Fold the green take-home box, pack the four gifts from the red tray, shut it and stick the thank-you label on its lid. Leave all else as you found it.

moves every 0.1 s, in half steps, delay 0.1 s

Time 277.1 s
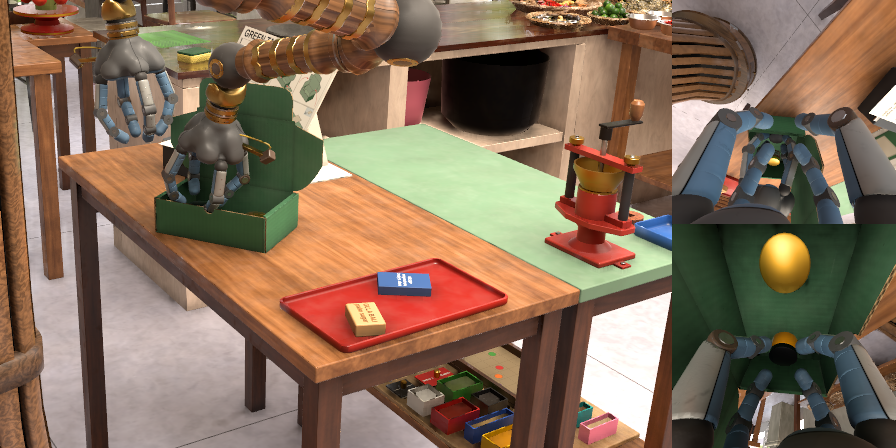C522 R440665698477596518411487457060t500459679i538501677m500540679r458500679e526566614 L409639713516598493450514586050t500535679i535500679m500465679r466500679e297546727

R509422486498498499500t500482500i521499501m500519500r482500500
R526462464499494497500i513500500
R542490441500490496500i507500500
R555500424498488495500
R563500417498488495500e544474437
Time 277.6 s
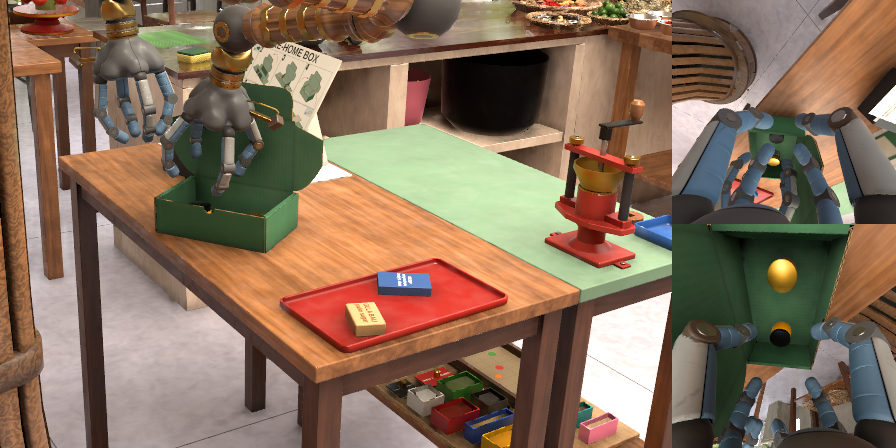C522 R445650691479596517412489454107t500436679i564500679m500563679r436500679e533556609 L409640713516598493450514586050t500535679i535500679m500465679r466500679e297547727

R563500415498488495500
R563498417499488493500
R562500419499488493500
R561500416497488492500e531472431
R563500417497488492500e530464430
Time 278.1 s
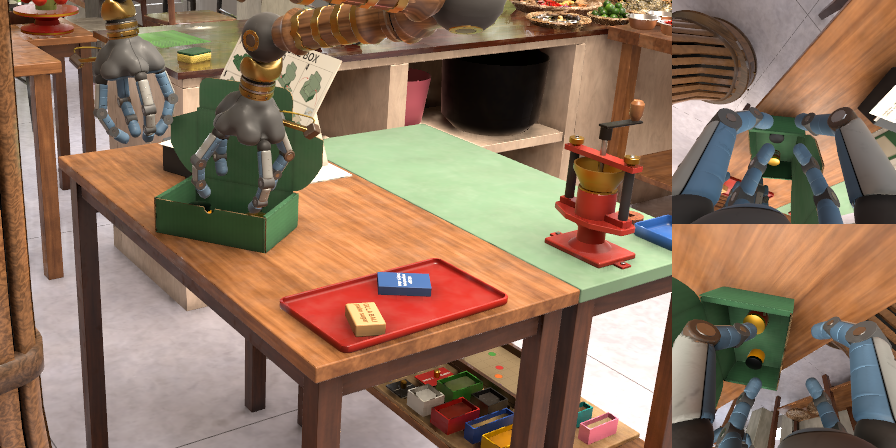C522 R462650669483597515417494444108t500436679i564500679m500564679r435500679e544550589 L409639713516598493450514586050t500535679i535500679m500465679r466500679e297547727

R563500417498488495500e529460423
R561498416498488495500e526462419
R561498416499488493500
R563500417497488492500
R563498417497488492500
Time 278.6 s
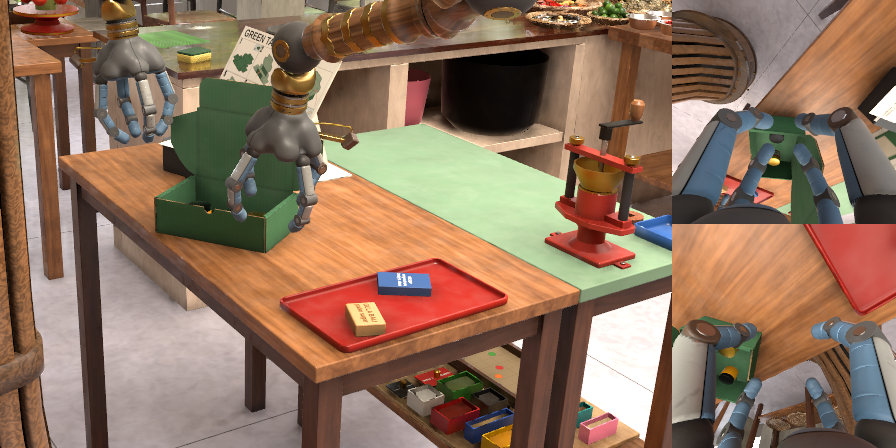C522 R479650646487598513424499435108t500436679i564500679m500564679r435500679e551540566 L409640713516598493450514586050t500535679i535500679m500465679r466500679e297547727

R561500416498488495500
R561500416498488495500
R563500417499488493500e497448428
R562500419499488493500e494446430
R562498419497488492500e491456422
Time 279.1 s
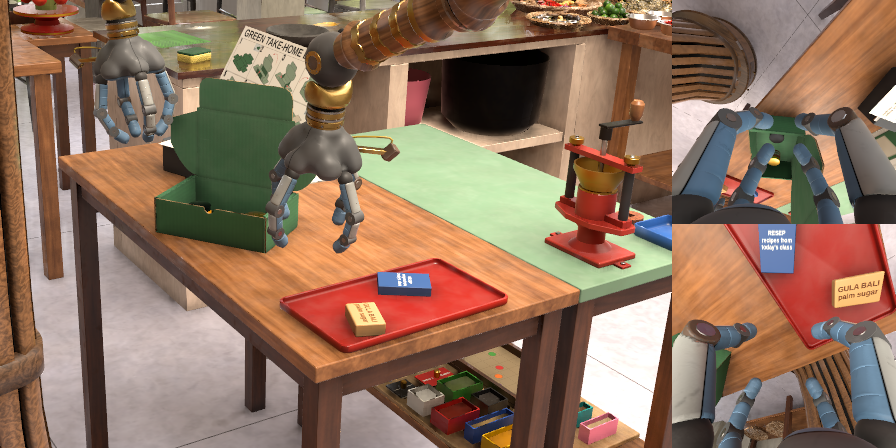C522 R496651624492599511432503427108t500436679i564500679m500564679r435500679e553528543 L409639713516598493450514586050t500535679i535500679m500465679r466500679e297547727

R560498418497488492500e488454425
R560498418499488493500
R555500424498488495500
R545500440498492495500e484472446
R530498461499496497500e487496454
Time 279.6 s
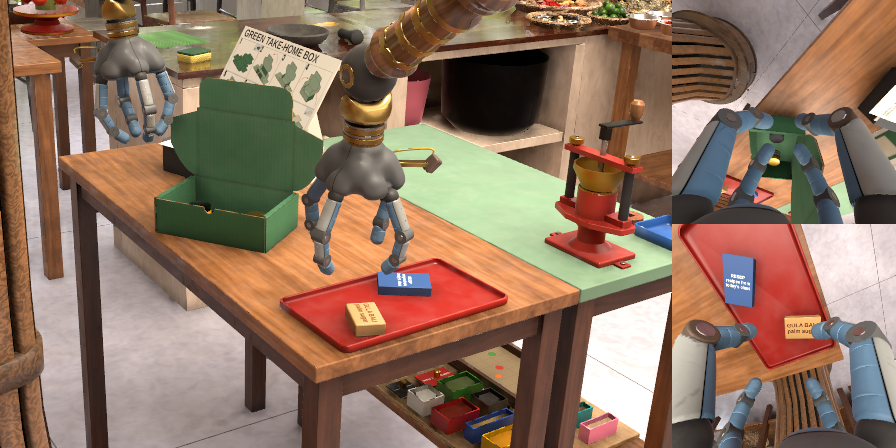C522 R512650602497600509441506419108t500436679i564500679m500564679r435500679e548516522 L409639713516598493450514586050t500535679i535500679m500465679r466500679e297547727

R511500481
hold
hold
hold
R498498499
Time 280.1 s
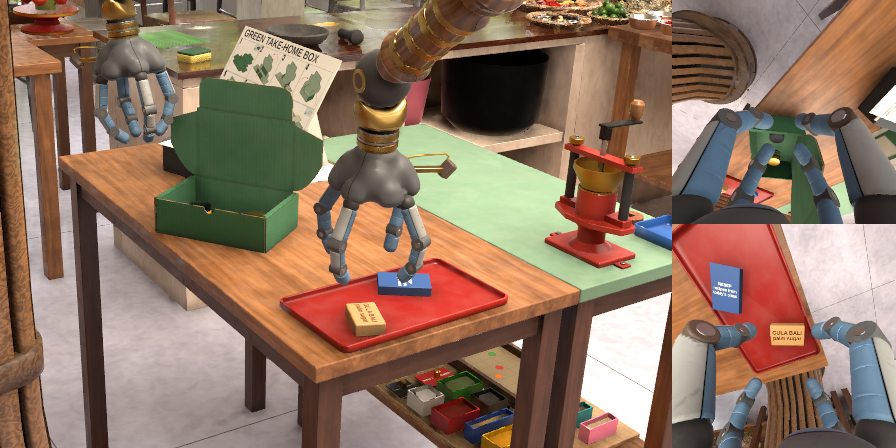C522 R516651597498600509443506418108t500436679i564500679m500564679r435500679e546515515 L409639713516598493450514586050t500535679i535500679m500465679r466500679e297547727

R498498499
R498498499
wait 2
R499534502490496497500t500505500i495500500m500495500r505500500
R501570503482492496500
R501584503t500506500i495500500m500495500r505500500e518586549
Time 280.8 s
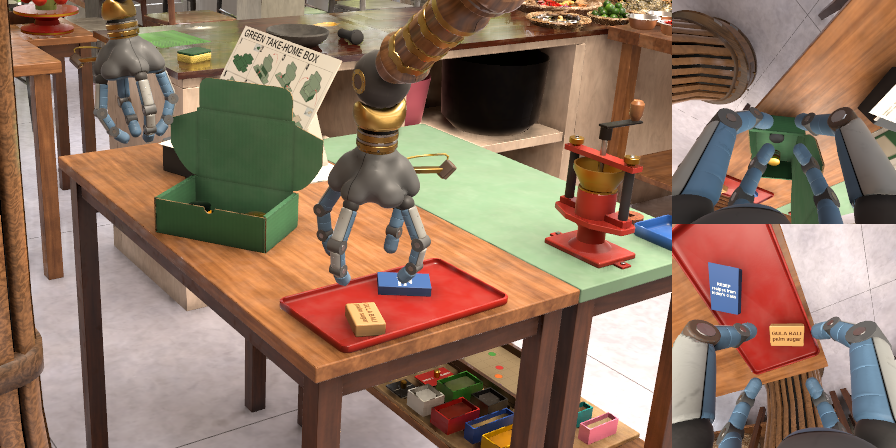C522 R516653597499600506444504417107t500437679i564500679m500563679r436500679e548517518 L409639713516598493450514586050t500535679i535500679m500465679r466500679e297547727

R500578500496498498500t500506500i495500500m500495500r505500500e505602498
R498560495t500506500i495500500m500495500r505500500e498584486 Le502502501
R498540495t500506500i495500500m500495500r505500500e498550495
R499522497t500506500i495500500m500495500r505500500
R500512500t500506500i495500500m500495500r506500500
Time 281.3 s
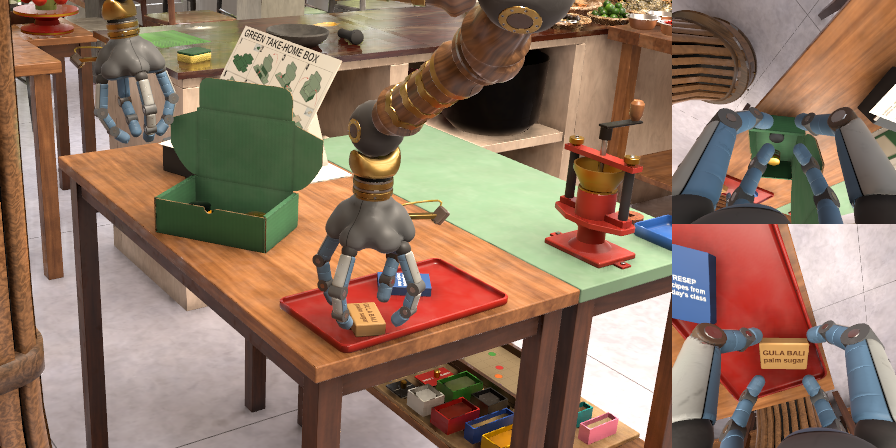C522 R516672597499600500446500416089t500446679i556500679m500555679r444500679e550537522 L409639713516598493450514586050t500535679i535500679m500465679r466500679e297547727

R499504502t500506500i495500500m500495500r505500500
R498504499t500506500i495499500m500495500r505500500
R498506499500500500500t500506500i495499500m500495500r505500500
Rt500506500i495499500m500495500r505500500
Rt500501500m500494500r501500500
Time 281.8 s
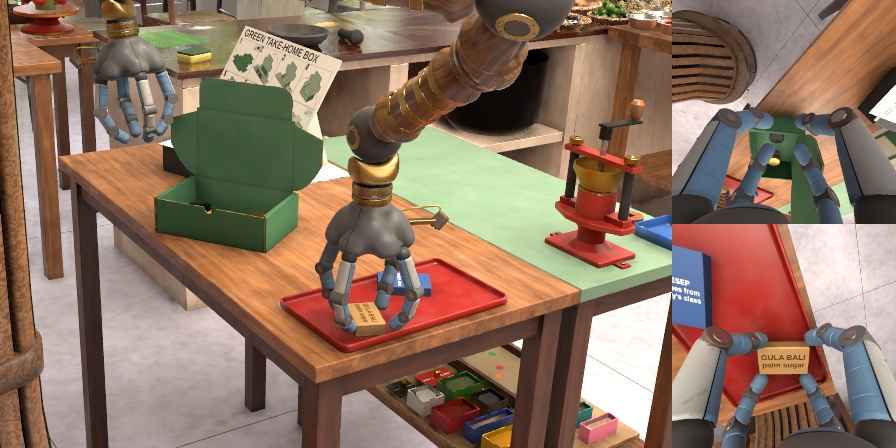C522 R517673597501600499446500416073t500456679i552501679m500548679r451500679e550539523 L409639713516598493450514586050t500535679i535500679m500465679r466500679e297547727

R496506498t500500499m500500499
Ri495499500
Rt500502499i501500500m500498499r502500499
Rt500507498i495500498m500490498r509500497
Rt500512496i488501496m500484495r516499495
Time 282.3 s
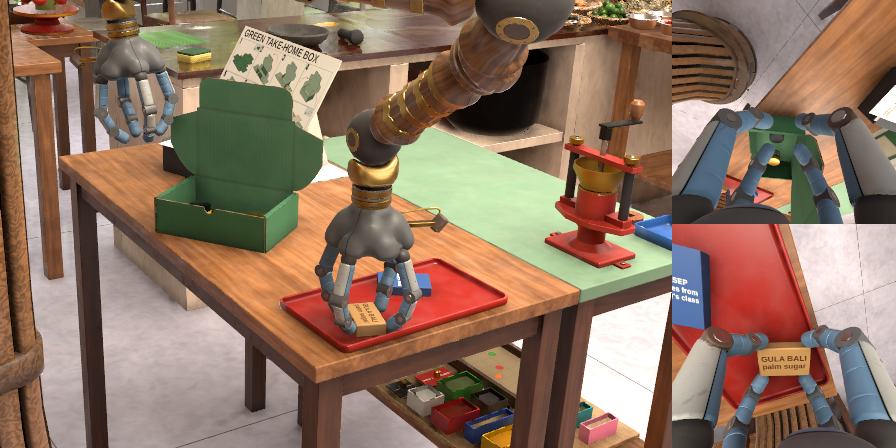C522 R516674597500600500446500416071t500456679i547500679m500546678r452500679e550539523 L409639713516598493450514586050t500535679i535500679m500465679r466500679e297547727

R498496499t500514495i483501494m501482494r520499493
R498484499r518497494
R498470499i486503496r517495494
R497450501
R491436509500502500500i488504496m503485495r516494494
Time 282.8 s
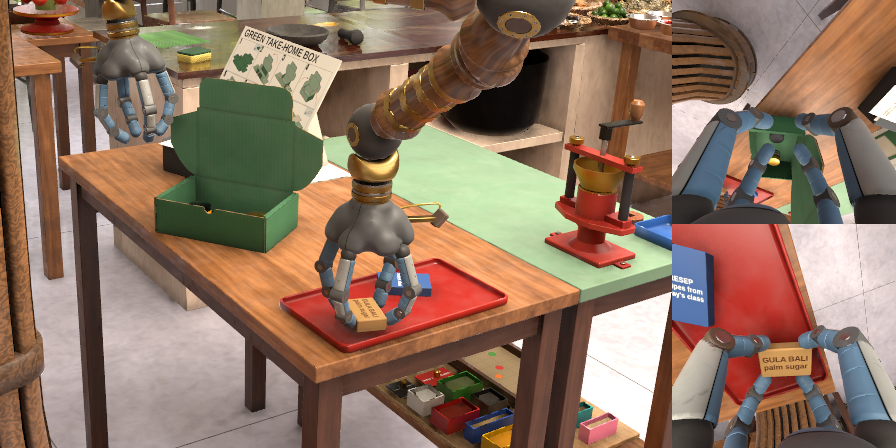C522 R516671597500600500446500416062t500460678i543498677m498541678r455503678e550537522 L409639713516598493450514586050t500535679i535500679m500465679r466500679e297547727

R474436534500508500500
R454446562500512500500i488505496r517493495
R442458578500514500500
R437466585500516500500m504485495r516492495
R436478587500516500500
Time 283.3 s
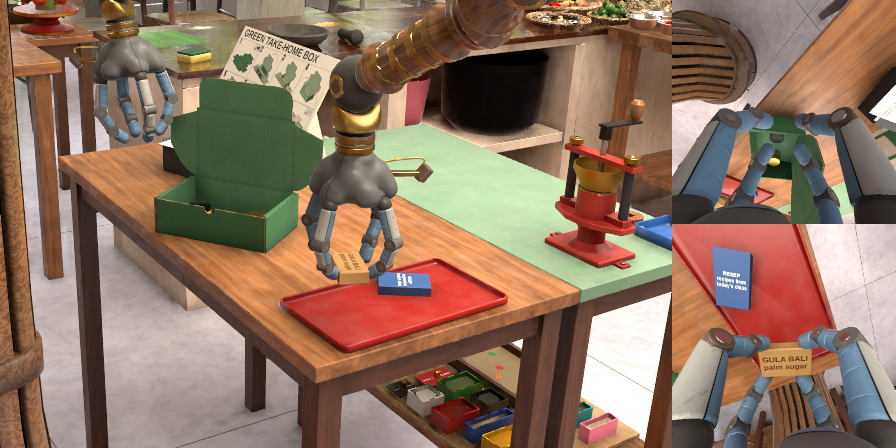C522 R508656609500600500440500420062t500459678i543498677m498541678r455503678e552532532 L409639713516598493450514586050t500535679i535500679m500465679r466500679e297547727

R435486588500516500500t500511496i488506496r517491494
R435488588500516500500
R436488587502516501500
R434490586502516501500
R436490587502516501500i488507496m505485495r517490494e476530608
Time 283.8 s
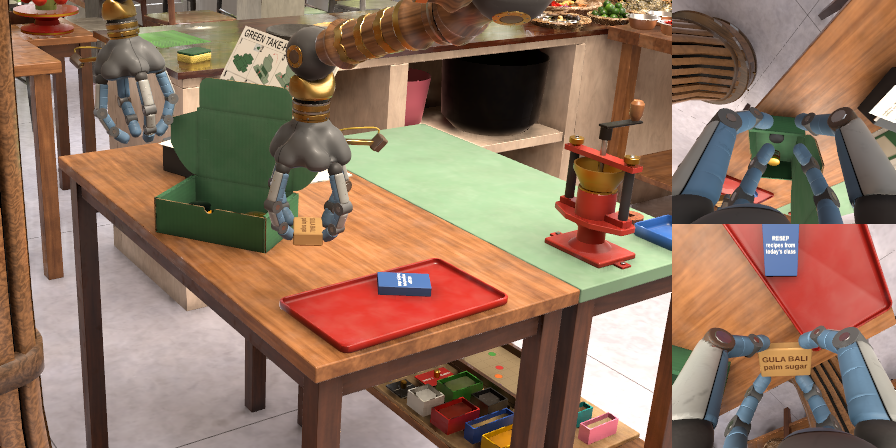C522 R491652634500600500428500431062t500459678i543498677m498541678r455502678e552541560 L409639713516598493450514586050t500535679i535500679m500465679r466500679e297547727

R435490588502514501500e472522609
R436488587502514501500e465524603
R436488587500516500500e463522600
R436490587502516501500i488507496m506485494r517489494e458520595
R436492587503516499500e453520593
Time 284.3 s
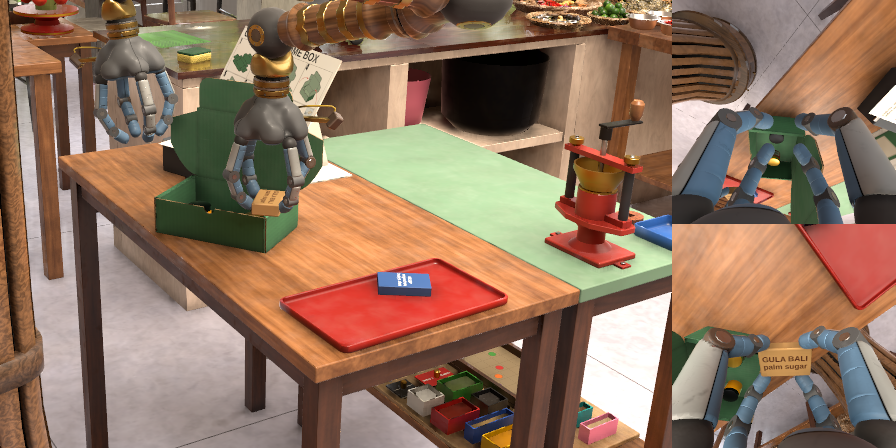C522 R473649659500600499418499443062t500459678i543499677m498541678r455502678e544548590 L409640713516598493450514586050t500535679i535500679m500465679r466500679e297547727

R438494586503516499500e447518590
R439504584502516501500e443522586
R442514578502514501500e443526577
R451516565502512501500i488508496m507485495e447524563
R463514549503510499500e458520546
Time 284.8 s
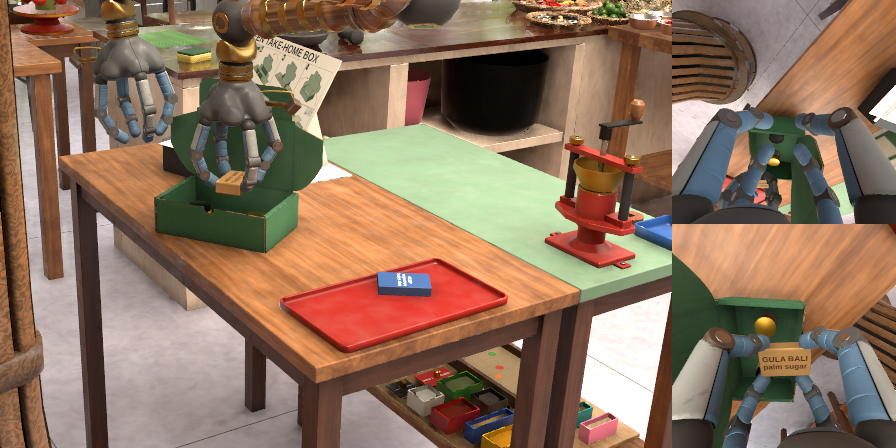C522 R457650683500600499411500455062t500459678i543499677m498541678r455501678e530554614 L409640713516598493450514586050t500535679i535500679m500465679r466500679e297547727

R481508526e478512523
Re492506507
R502498496m508485494
hold
hold
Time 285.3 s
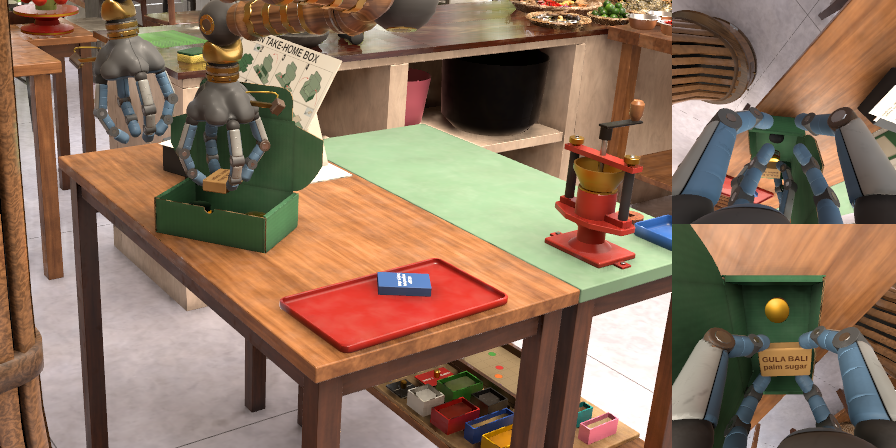C522 R451652690501600500409500459062t500459678i543499677m498541678r455501678e524556620 L409639713516598493450514586050t500535679i535500679m500465679r466500679e297547727

hold
hold
R502498496t499511496i488509496m509485494
hold
hold
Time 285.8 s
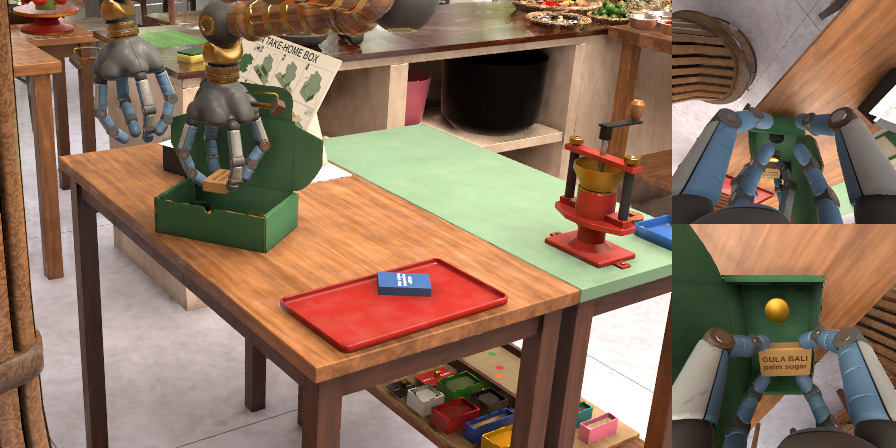C522 R452652690500600500409500459062t500459678i543499677m498541678r455501678e524556620 L409640713516598493450514586050t500535679i535500679m500465679r466500679e297547727

hold
R503524504
R505552509
R505572507e481540506
R504574506e482538505
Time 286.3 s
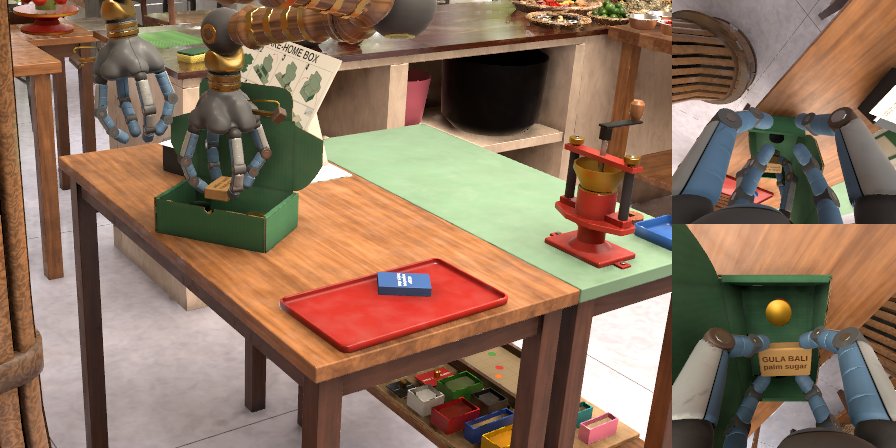C522 R452658691500600500409500459062t500459678i543499678m498541678r455501678e523560620 L409639713516598493450514586050t500535679i535500679m500465679r466500679e297547727

R501562503t499511496i488510496m510485494e486532502
R502546501502500501500e488526501
R501530498
R502518496
R499506497
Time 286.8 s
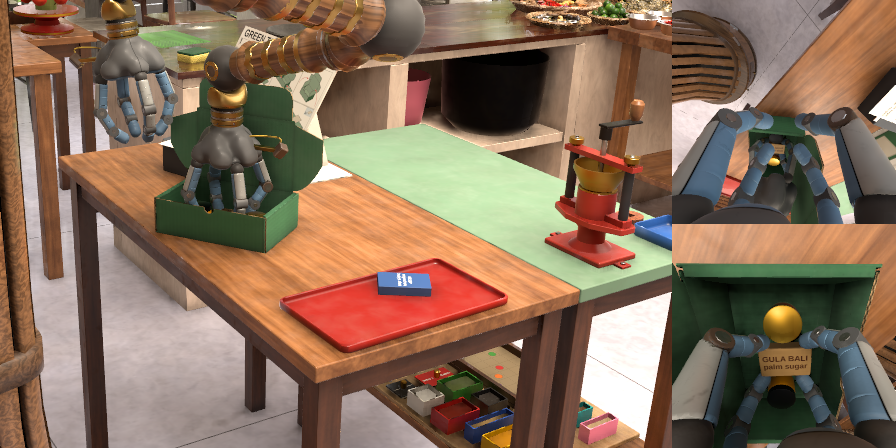C522 R453674693500600500409500459062t500459678i543499678m498541678r455501678e519568621 L409639713516598493450514586050t500535679i535500679m500465679r466500679e297547727

R499500497
R499500497
hold
Rt499508497i491508497m508488495r513492495
Rt500503499i497503499m503496499r504497499
R499498497t500499500i501500500m500501500r499500500
R499496497t500499500i501500500m500501500r499500500
R499494497t500498500i502501500m501502500r498499500
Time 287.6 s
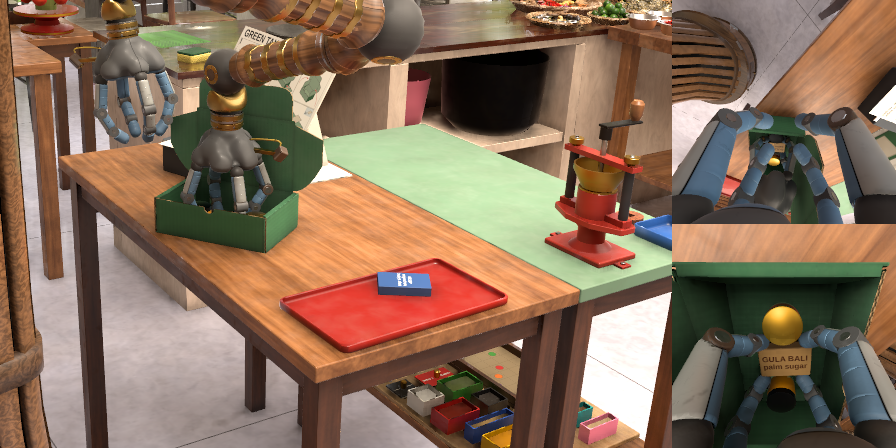C522 R453675693500600500409500459065t500458679i544497678m497542678r454503679e519568621 L409639713516598493450514586050t500535679i535500679m500465679r466500679e297547727

R501486498t500498500i503501500m501502500r498499500
R500476496t500493500i506502500m501506500r495498500
R499454493t500486500i513502501m502514500r488498500
R498432490t500483500i517501501m502517501r484499500e513464502
R497412488t500483500i519501501m501519501r482499500e517450502
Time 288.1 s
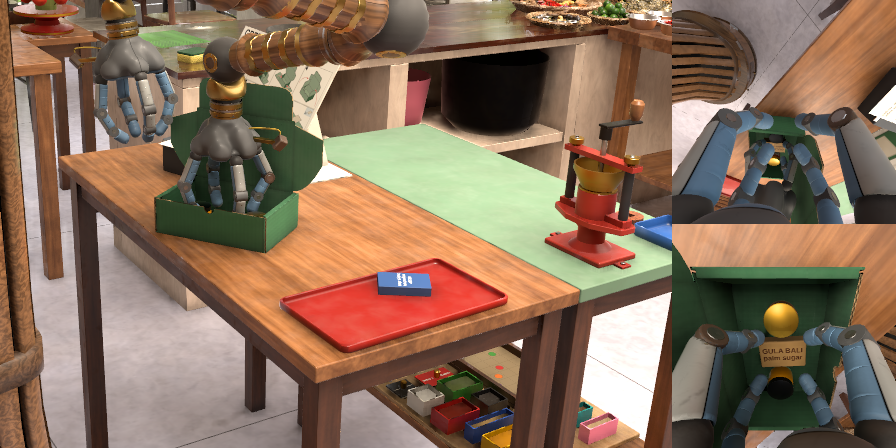C522 R453667692500600500409500459086t500446679i554499678m499552678r445501679e521566620 L409639713516598493450514586050t500535679i535500679m500465679r466500679e297547727

R497408479500502500500t500486500i515500500m500516500r486499500e520450496
R518440462498510499500i508500500m500510500r492499500
R543478448500522500500i503500500r497500500
R565498431501532498500
R577498420501536498500e556498416
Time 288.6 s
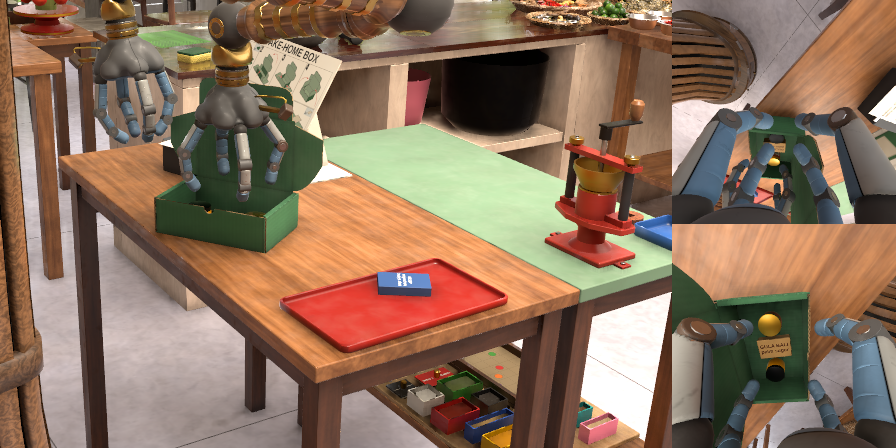C522 R458652683501600501405501470121t500430679i570500679m500570679r430500679e529556614 L409640713516598493450514586050t500535679i535500679m500465679r466500679e297547727

R580498417501538498500e554494411
R579498416501538498500e551494405
R581498420499538497500
R586498424499538497500
R588498429499538497500
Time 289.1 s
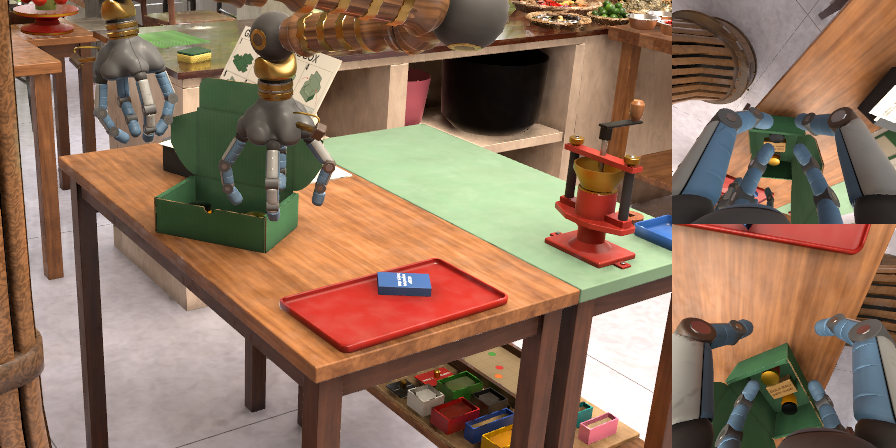C522 R480652661503600502400503506121t500429679i570500679m500570679r430500679e544555587 L409639713516598493450514586050t500535679i535500679m500465679r466500679e297547727

R590498435502538496500e528488402
R593498441502538496500
R595498446499538497500
R598498450499538497500
R601498453502536496500
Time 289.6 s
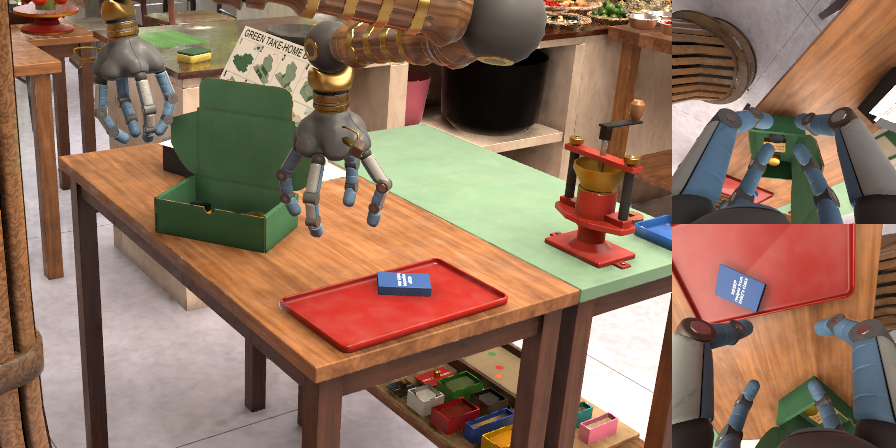C522 R505652645506600501409505541121t500429679i570500679m500570679r430500679e551553559 L409639713516598493450514586050t500535679i535500679m500465679r466500679e297547727

R600498455502536496500e504488424
R597498456502536496500e500486436
R583498462501530498500
R563498471501524498500
R535498484499514497500
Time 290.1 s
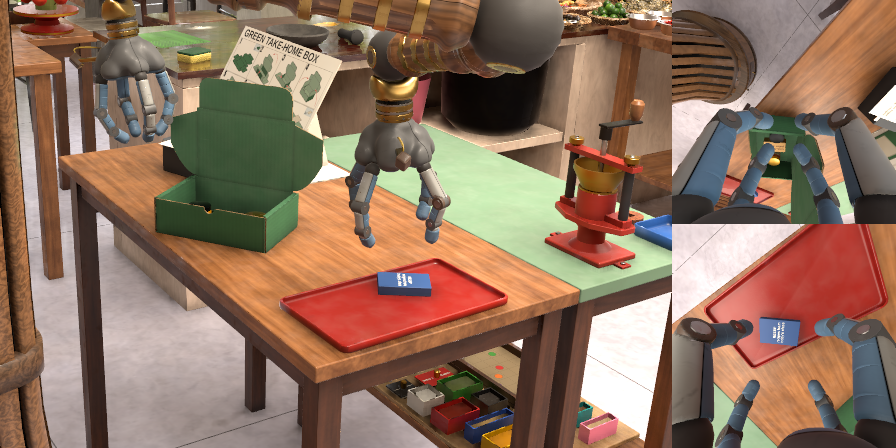C522 R530651634508600501426505568121t500429679i570500679m500570679r430500679e551551538 L409639713516598493450514586050t500535679i535500679m500465679r466500679e297547727

hold
hold
hold
hold
hold
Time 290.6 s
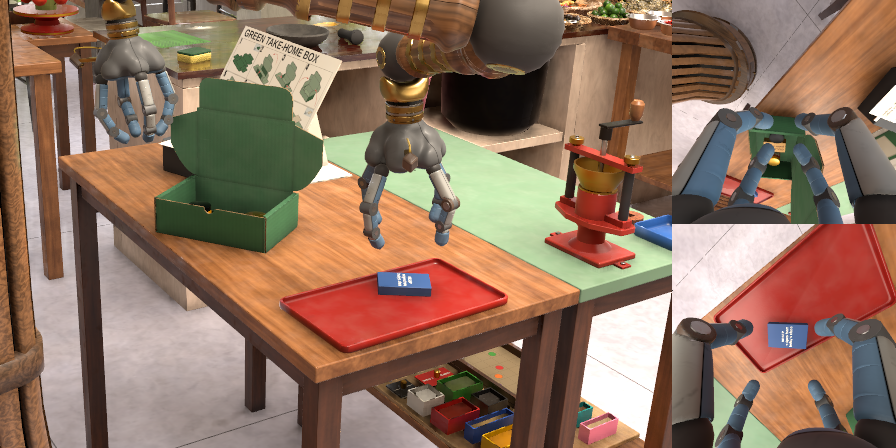C522 R533651632509600500429506570121t500429679i570500679m500570679r430500679e551551536 L409639713516598493450514586050t500535679i535500679m500465679r466500679e297547727

R516520499502500510500t500506500i494500500m500494500r506500500
R532544502500500518500t500511500i489500500m500489500r511500500
R539562501500502513500t500503500i496500500m500496500r504500500
R536568500t500507499i489500499m500489499r511500499
R530564499t500504500i497500500m500497500r503500500e495530511
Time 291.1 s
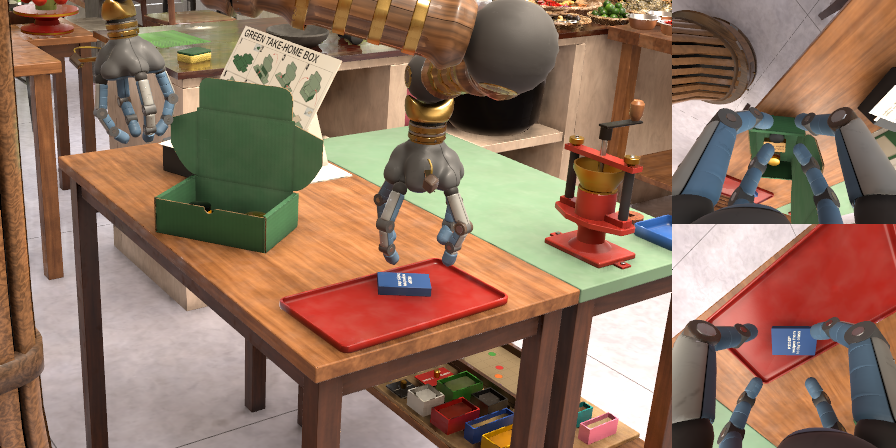C522 R540662633500600500429500571107t500436679i563500679m500563679r437500679e550556535 L409639713516598493450514586050t500535679i535500679m500465679r466500679e297547727

R521554499t500504499i495500499m500495499r505500499
R514542498t500508499i489500498m500489498r511500498
R505532498t500501500i500501500m501500500r500500501
R499520497t500499501i502500501m500503501r498500501
R498512495i506500501
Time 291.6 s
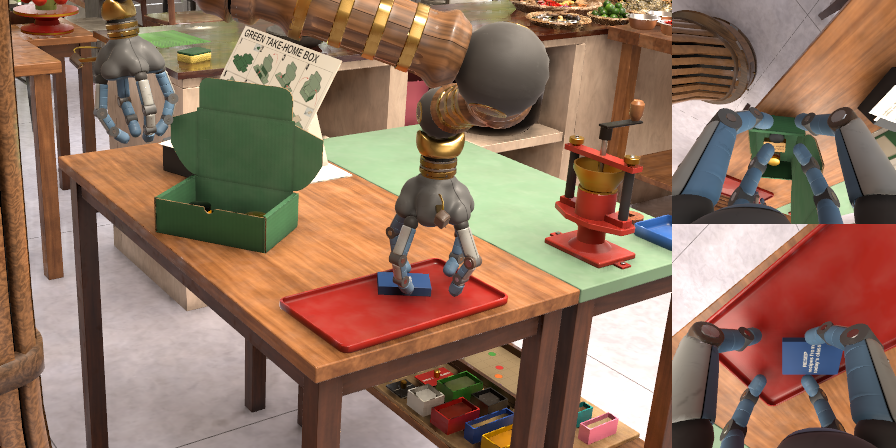C522 R544674633500600500429500571091t500444678i555500678m500554678r445500678e548564536 L409639713516598493450514586050t500535679i535500679m500465679r466500679e297547727

R500506491
R501500485i501500500m500501500
R501500476r499500500
R499500470
R500500469m501499500
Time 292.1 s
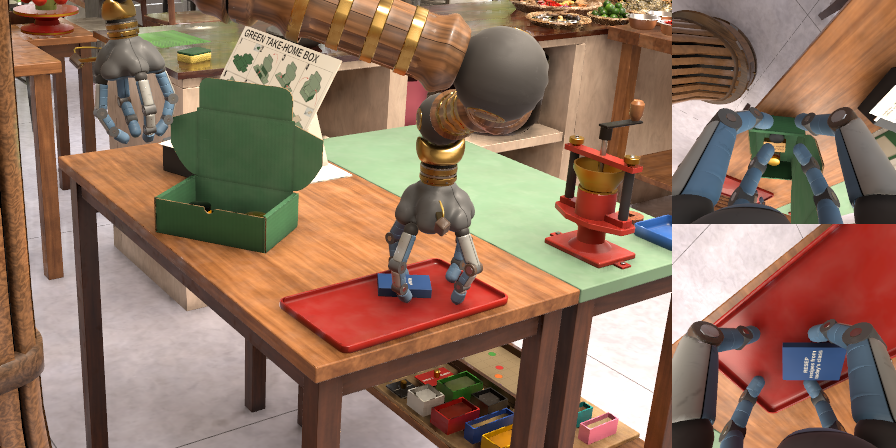C522 R544675629500600500430500571098t500441679i559500679m499560679r442500679e548564534 L409639713516598493450514586050t500535679i535500679m500465679r466500679e297547727

R499500470
hold
R499500497
Rm501499500
R499500502m501499500
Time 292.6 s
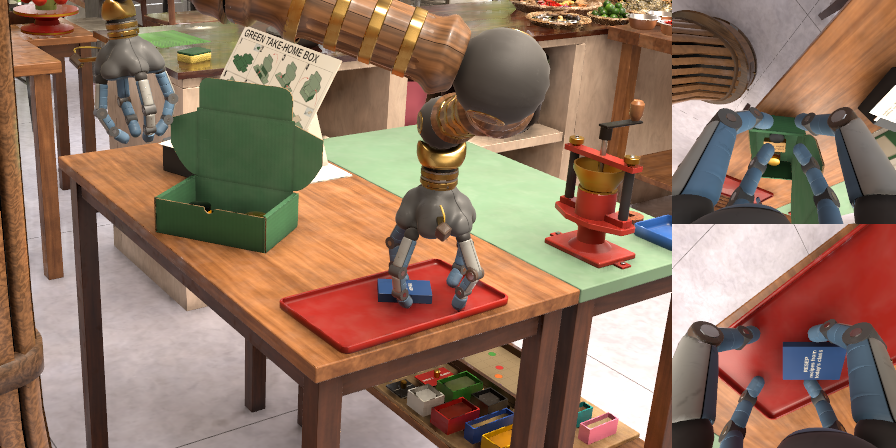C522 R544675625500600500430500571098t500441679i559500679m500559679r442500679e547564529 L409639713516598493450514586050t500535679i535500679m500465679r466500679e297547727

hold
hold
R469500500t500503500i498500500m500497500r503500500
R442500501t500505500i495500500m499495500r505500500e500506513
R445500500t500505500m499495500
R465500499t500505500i496500500m500495500r505500500
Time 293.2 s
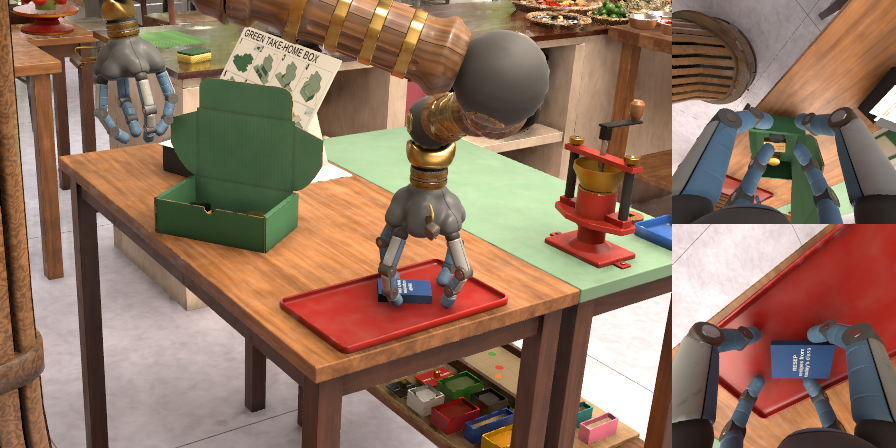C522 R538675626500600500430500571092t500444679i557500679m500556679r444500679e547564530 L409639713516598493450514586050t500535679i535500679m500465679r466500679e297547727

R485500499t500505500i496500500m500496500r505500500
Rt500501500i500501500m501500500r501500500
Rt500504498i493501498m501494498r507500498
Rt500509497i486501496m501487496r514500496
Rt500513496i482500495m500482495r518499495
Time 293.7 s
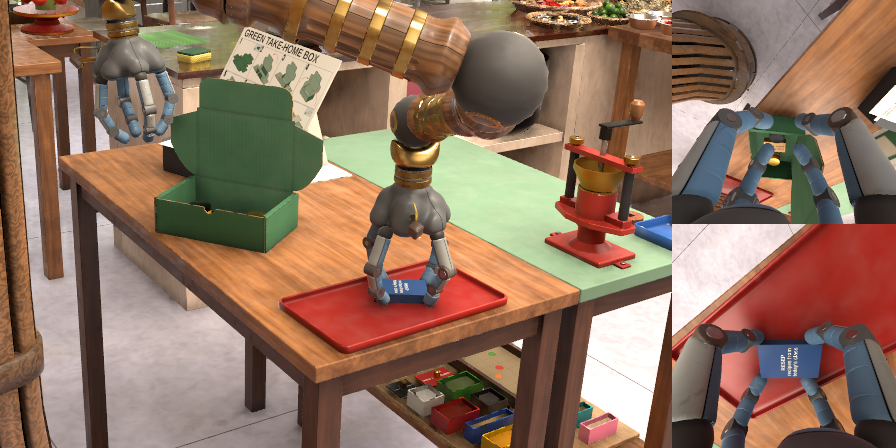C522 R534676626500600500430500571083t500448678i553500678m500551678r448501679e547565530 L409639713516598493450514586050t500535679i535500679m500465679r466500679e297547727

Ri483501496
Ri485503496m502485496
Rt500510497i486504496r517496495
Ri487505496m504486496
R499486497
R498470499
R495448502i486506496r516495495
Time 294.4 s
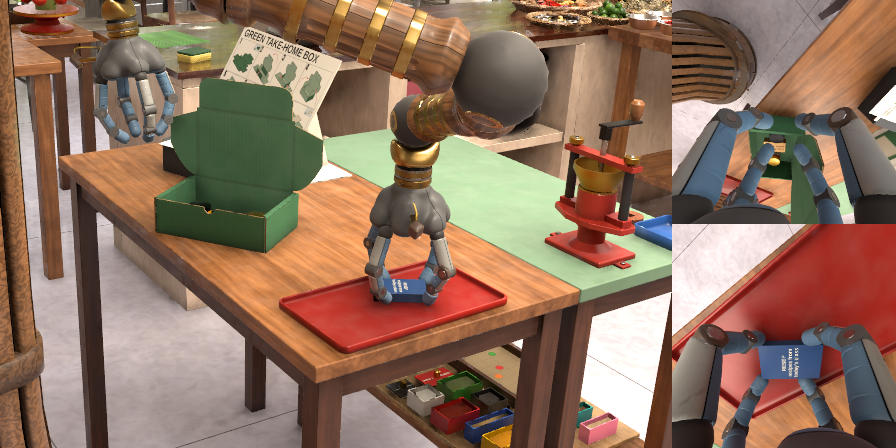C522 R534675626500600500429500571078t500451678i549498678m498548678r449502678e547565530 L409639713516598493450514586050t500535679i535500679m500465679r466500679e297547727

R488436507500496500500
R460446527500482500500m505486496r517494495
R431462551499470502500e513482569
R415472565499464502500e512488590
R411476568500462500500i486507496r517493495e506494598
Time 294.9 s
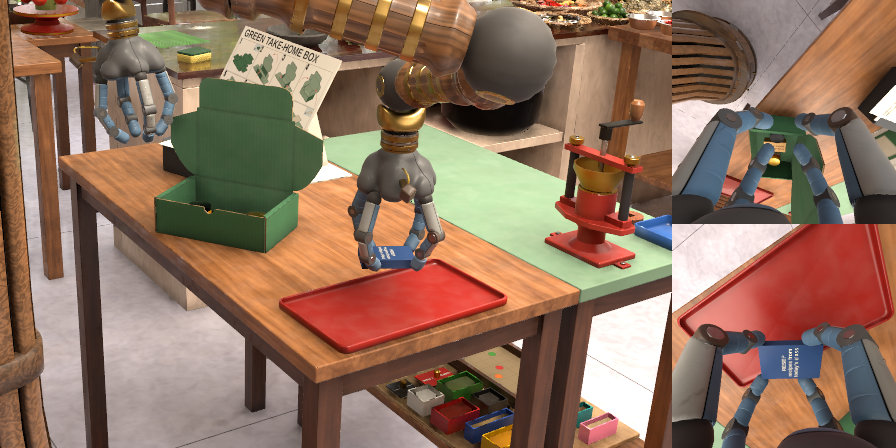C522 R525662632500600500421500562078t500450678i549498678m498548678r449502678e550558536 L409639713516598493450514586050t500535679i535500679m500465679r466500679e297547727

R410478565500462500500e500498600
R411478564500464500500e495498602
R411476564502464501500i486507496m506486496r517492495e490496604
R410476565502462501500
R412478566502462501500
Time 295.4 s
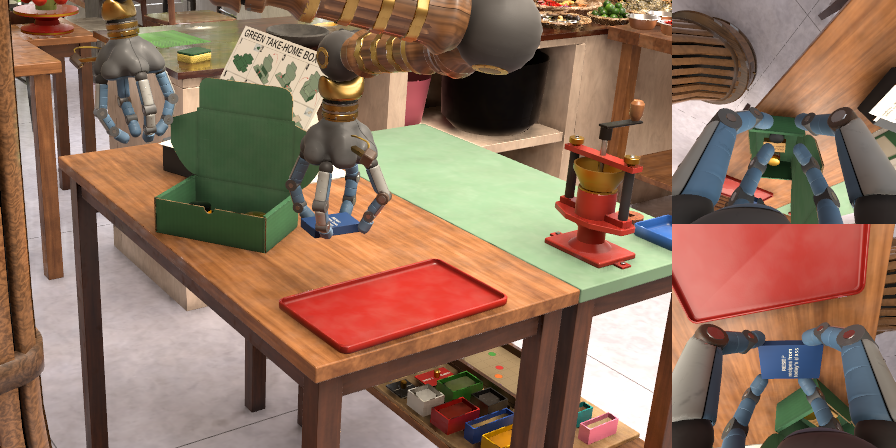C522 R502656651500600500405500531078t500450678i549498678m498548678r449501678e550556563 L409639713516598493450514586050t500535679i535500679m500465679r466500679e297547727

R412478566500464500500i486508496m507486496
R413482564500464500500e465496608
R411486564501464503500e461494603
R413492564501464503500i486509496r516491495e457498597
R414498563502464501500e449506595
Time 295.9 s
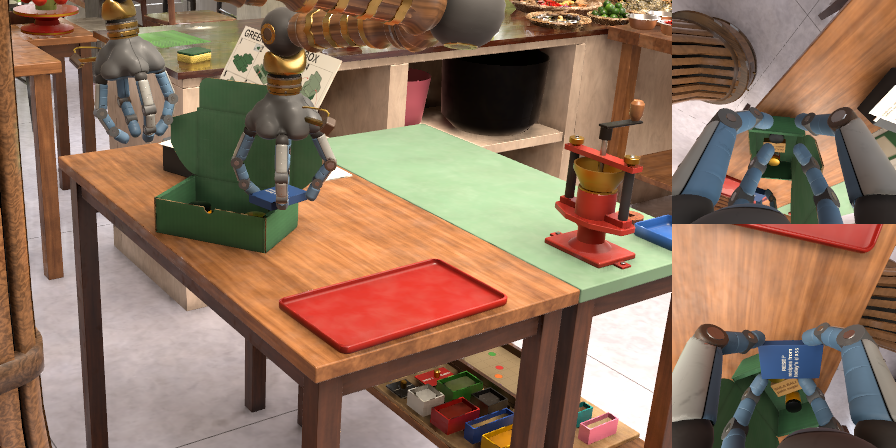C522 R478651670500600499400500496078t500450678i550498678m498548678r449501678e542555592 L409640713516598493450514586050t500535679i535500679m500465679r466500679e297547727

R414502563502464501500e445508591
R417506560502466501500m508486496r516490495e440508587
R431506551502472501500e444506573
R446504538502478501500
R471502519502488501500
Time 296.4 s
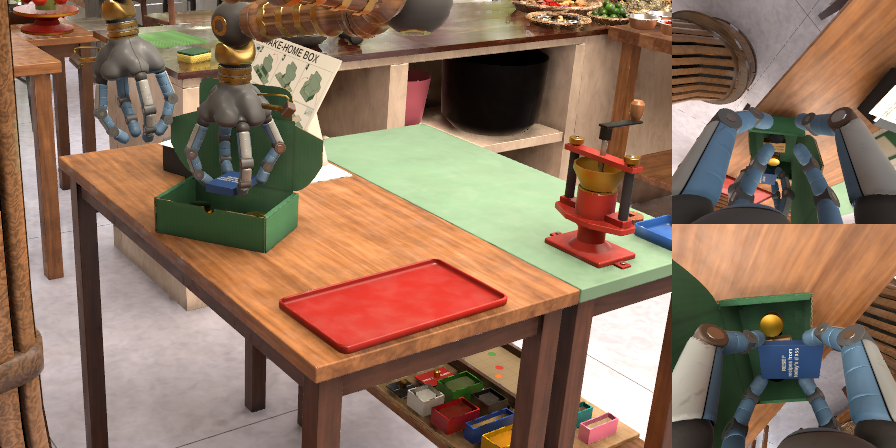C522 R456652687500600499406500465078t500450678i550499678m498548678r449501678e527556616 L409640713516598493450514586050t500535679i535500679m500465679r466500679e297547727

hold
Ri486510496m509486496r516490495
R502498496502500501500
R501500498503500499500
R503518508505500498500
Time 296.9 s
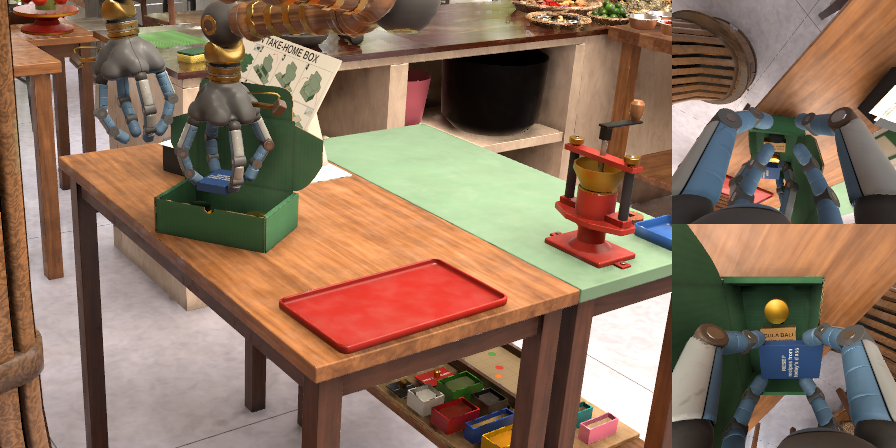C522 R452653690500600500409500459078t500450678i550499678m498549678r449501678e524557620 L409639713516598493450514586050t500535679i535500679m500465679r466500679e297547727

R504538515508500497500
R506556514508500497500m510486496
R506560510
R503550504e487526505
R500536500e488516505
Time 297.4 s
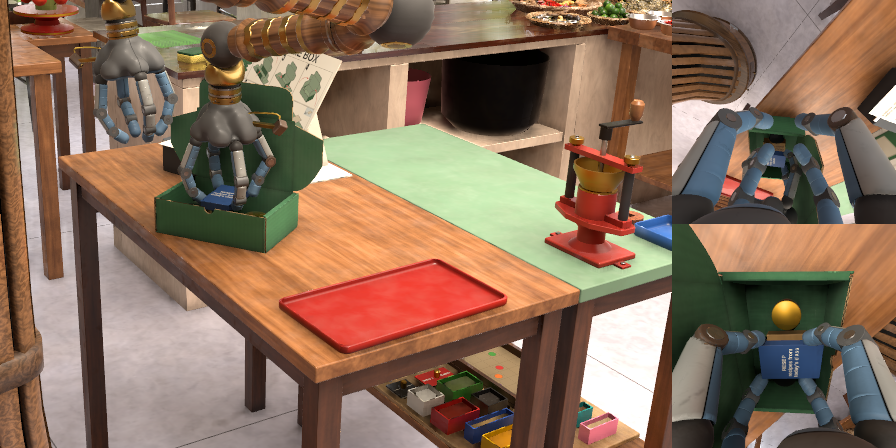C522 R453662694502600504409503459078t500450678i550499678m498549678r449501678e522563620 L409640713516598493450514586050t500535679i535500679m500465679r466500679e297547727

R501522498
R499516497
Rt499510497i486511495m511486495
hold
R502500496
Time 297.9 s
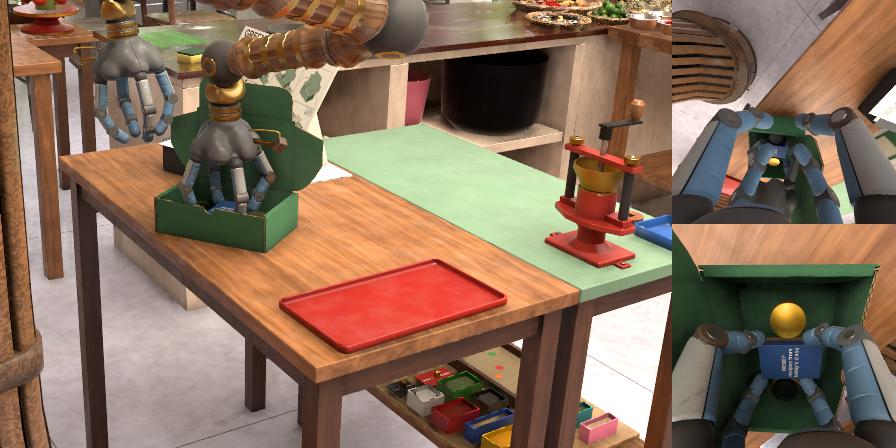C522 R453670694502600504409503459078t500450678i550499678m498548678r449501678e521566620 L409639713516598493450514586050t500535679i535500679m500465679r466500679e297547727

hold
Rt499507498i489508497m508489497r512492496
Rt500502499i496503499m503496499r504497499
R501498498t500499500i501500500m500501500r499500500
R501496498t500499500r499500500
R501494498t500498500i502501500m501502500r499499500
R499486497t500498500i503501500m501502500r498499500
R499476497t500494500i506501500m502507500r494499500
R498454495t500491500i509502500m502510500r493499500
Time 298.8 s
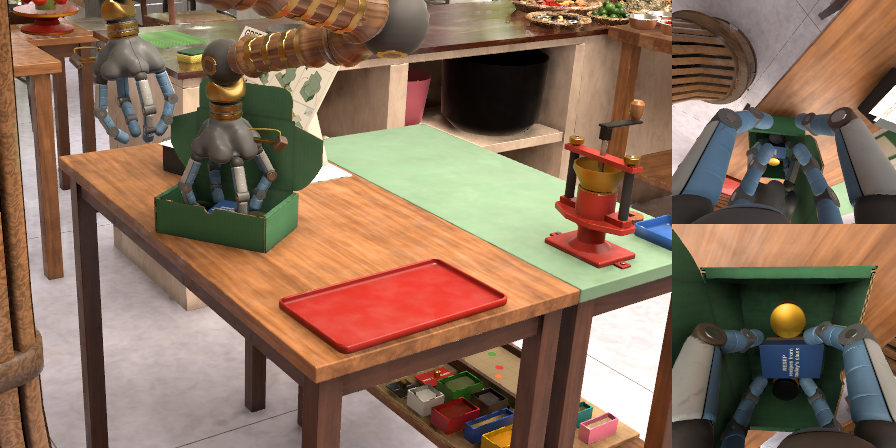C522 R453669694502600505409503459084t500448678i553498678m497551678r447501678e521565620 L409640713516598493450514586050t500535679i535500679m500465679r466500679e297547727

R498432490t500490501i506501501m502508501e513462502
R496412485t500495501m501504501e514450503
R494408481t500500501e516450499
R497438488
Rt500502500
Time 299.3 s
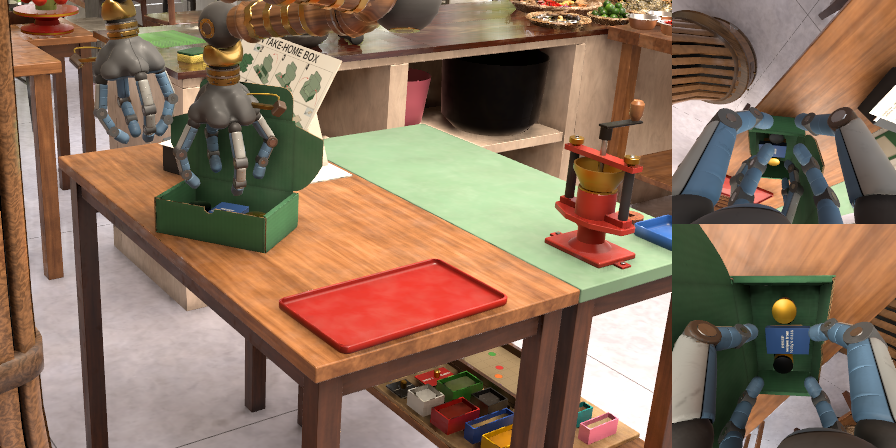C522 R452650692502600505409504459103t500438679i560500679m500560679r440500678e525555619 L409639713516598493450514586050t500535679i535500679m500465679r466500679e297547727

hold
hold
B499500501
Rr500500501 B495497509
B487492523
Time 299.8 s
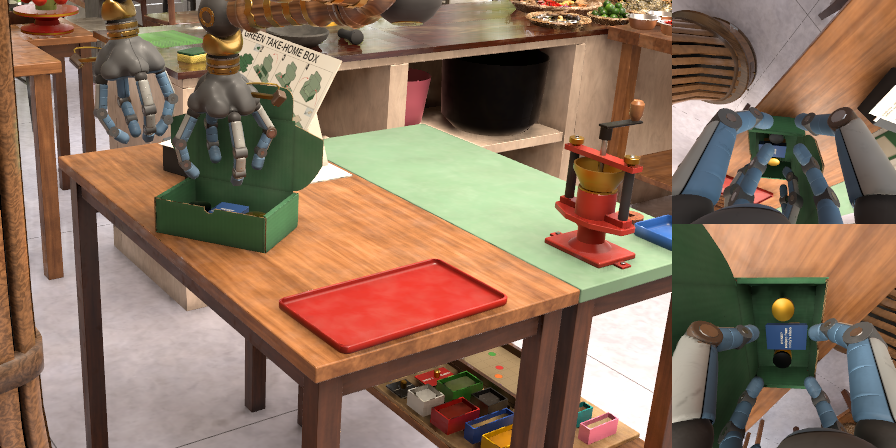C522 R452648691502600505409504459101t500440679i560500679m500560679r440500678e525553619 L409640713516598493450514586050t500535679i535500679m500465679r466500679e297547727

R496496494 B478486540
B470481553
B464477562
B462475567
B463475567
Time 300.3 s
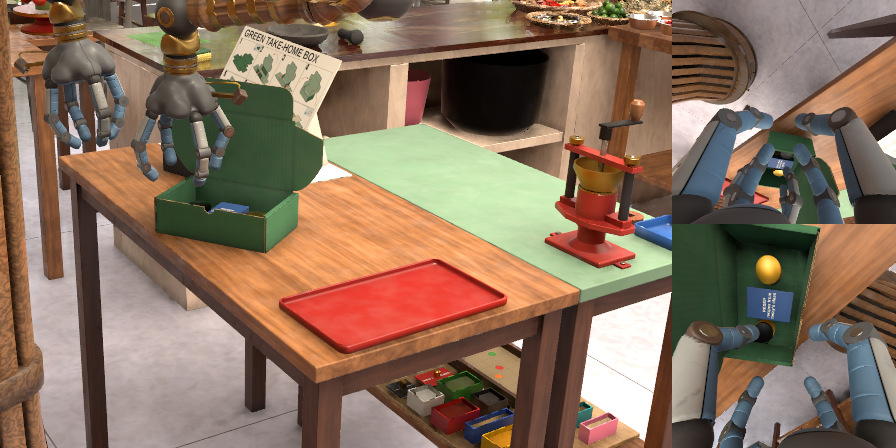C522 R430648686501600505416503445101t500440679i560500679m500560679r440500679e515553626 L384639701517598495438514577050t500535679i535500679m500465679r466500679e271546696

B466477563
B471481553
B478486541
B486492525
hold
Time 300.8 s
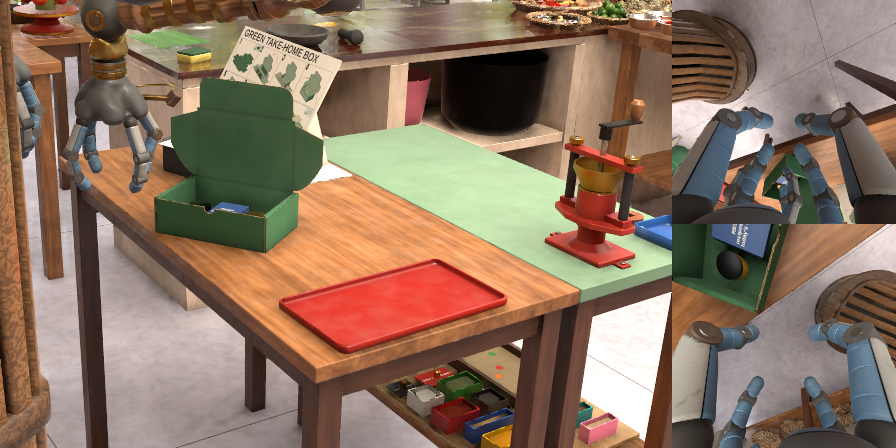C522 R403648673500600505430504429101t500440679i560500679m500560679r440500679e498554633 L355639677518598500423514562050t500535679i535500679m500465679r466500679e246547650

hold
hold
hold
hold
hold
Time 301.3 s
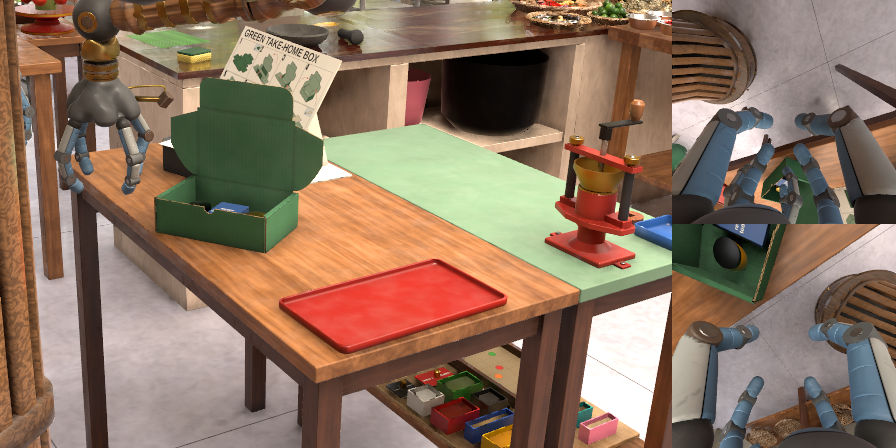C522 R401648673500600505431503428101t500440679i560500679m500560679r440500679e497554633 L353640677518598499422514560050t500535679i535500679m500465679r466500679e244547646

hold
hold
hold
R530492497503496499500t500505500i496500500m500496500r505500500 L522500515506514501500t500503500i503500500m500497500r497500500
R563482493507492499500t500510500i491500500m500491500r510500500 L544502533513528502500
